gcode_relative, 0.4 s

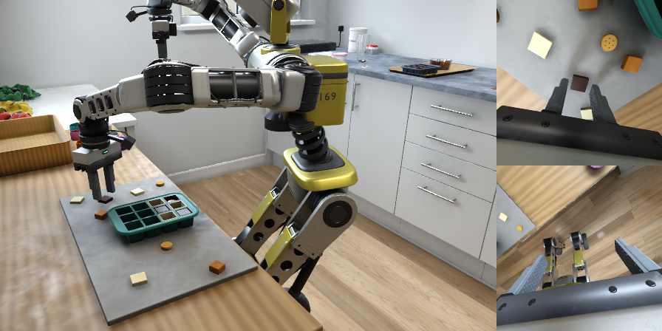R 352 -196 297, 0 0 -100, 0 -100 0, 110. L 509 130 37, -1 0 -100, 55 83 0, 36. Base. Camera 298 1092 480, -14 -91 -38, -99 16 -1

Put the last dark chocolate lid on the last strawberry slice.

T2 G91 G1 X0.4 Y0.0 Z-8.4 A0.0 B-0.1 C0.3 S35.9
